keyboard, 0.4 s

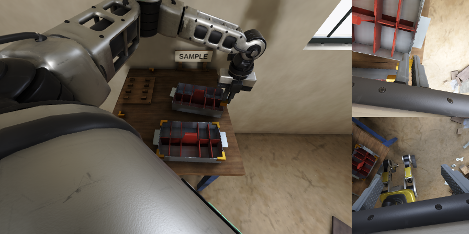R 354 6 7, 0 100 0, 74 0 -67, 110. L 202 376 361, 0 100 0, 98 -1 -21, 7. Base. Head 42 54. Camera 464, 0 81 59, 100 0 0

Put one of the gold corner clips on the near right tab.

L> a2 f23 s7 x7
